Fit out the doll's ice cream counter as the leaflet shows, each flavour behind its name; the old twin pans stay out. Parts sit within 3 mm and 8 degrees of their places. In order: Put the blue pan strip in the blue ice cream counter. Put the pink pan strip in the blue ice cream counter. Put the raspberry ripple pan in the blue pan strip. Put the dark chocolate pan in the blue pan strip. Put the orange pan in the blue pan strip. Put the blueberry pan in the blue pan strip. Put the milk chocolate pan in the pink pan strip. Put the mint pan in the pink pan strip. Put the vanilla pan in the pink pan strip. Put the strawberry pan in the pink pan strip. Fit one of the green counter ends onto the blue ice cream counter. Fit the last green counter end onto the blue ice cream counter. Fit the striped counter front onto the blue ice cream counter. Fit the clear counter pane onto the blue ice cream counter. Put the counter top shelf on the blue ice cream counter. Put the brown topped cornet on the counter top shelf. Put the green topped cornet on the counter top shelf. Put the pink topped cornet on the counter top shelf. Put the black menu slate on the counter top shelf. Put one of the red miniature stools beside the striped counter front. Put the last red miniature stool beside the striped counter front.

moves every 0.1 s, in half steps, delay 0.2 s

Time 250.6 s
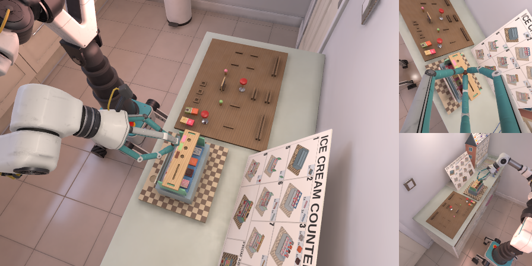C561 R477639319565574516534491406009t500489699i509505699m490505699e348620308

R512514493479474483500
R510518494479474483500i494495497m509496496
R505522495479476483500
R504524499481478483500
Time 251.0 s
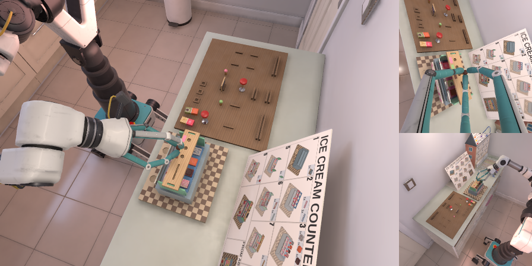C561 R480642318570569518547475415009t500489699i509505699m490505699e345620308

R504524501486484489500
R501520502492490492500i492497497m506494497
hold
R499504504
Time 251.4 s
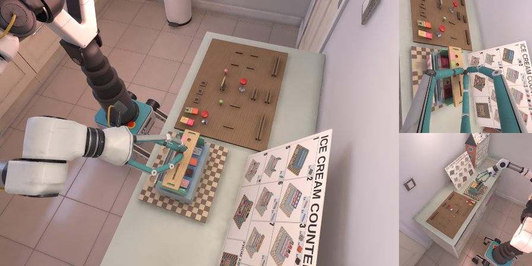C561 R481646317573566520553465423009t500489699i510504699m492506698e342619309

hold
hold
hold
hold
hold
